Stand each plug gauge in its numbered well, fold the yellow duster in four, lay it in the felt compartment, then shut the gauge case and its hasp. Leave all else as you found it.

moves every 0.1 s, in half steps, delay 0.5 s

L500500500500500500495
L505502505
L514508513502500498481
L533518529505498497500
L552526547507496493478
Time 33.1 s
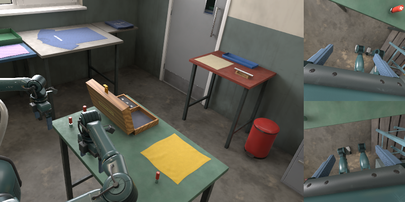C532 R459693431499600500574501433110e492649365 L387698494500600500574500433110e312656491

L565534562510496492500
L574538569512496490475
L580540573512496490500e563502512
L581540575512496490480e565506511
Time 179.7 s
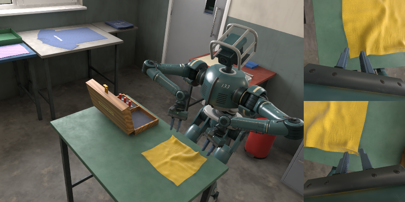C532 R554733544488594467410504544033e511668617 L594733501469594487449495586032e675661474

R490496488502538490505 L491498486513466498503
R490494488502538490500 L489496486513466498500
R490496488503538493503 L491494486511466496500
R488496488503538493500 L491494486511468496500
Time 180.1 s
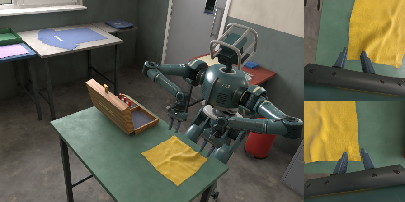C532 R552732542485595472427508568036e512669614 L591732498474596489429489569038e673660474

R490496488502538492503 L491496486513468498505
R490494488502538492500 L490496488513466498500
R490494488502538492500 L490494488511466496500
R490496488502538492500 L489496486511466496500e485492501
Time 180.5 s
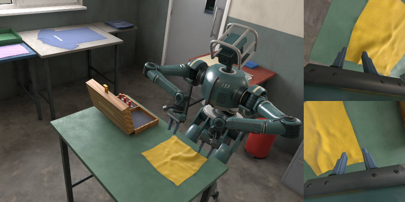C532 R550732539484596477446511584041e513669610 L590731495478597491415485551041e670660473

R490496488502538492500 L489496486513466496500
R490496488502538492500 L488496488513466498500
R490496488502538492500e507496485 L490496488513466498500
R490498488502536492500e507498485 L490498488511466496500
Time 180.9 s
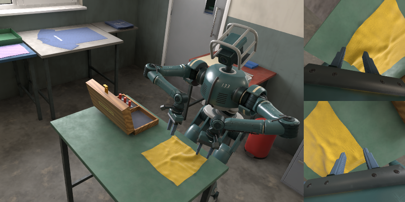C532 R547730537485598484476512596047e514670607 L587730492482598495404484524046e668660473

R490500488502538492500e504500491 L488500488511466496500
R490502488502538492500 L486502487513466496500
R488504488502538492500 L488504488513466498500
R490506488502538492500 L488506489511466498500
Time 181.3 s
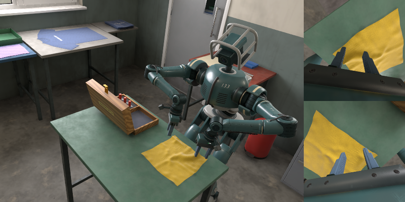C532 R545730534487599490505511599047e515670604 L585729489485599500401485498046e665659473

R488508488502538492500 L486508489511466496500
R488510488502538492500 L486510489513468496500
R488512489503536493500 L486512489513468498500
R490512490503534493500 L488510489511470498500
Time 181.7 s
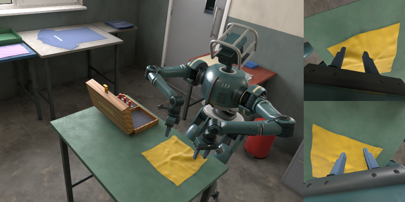C532 R543730531490599494533508594047e516670602 L582729486487599506405489472046e663659473

R490510490501532494500 L489510492509472498500
R493508493499524496500 L493506495506480499500
R497504495501514496500 L494504497504488499500
R498502500500506498500 L498502498
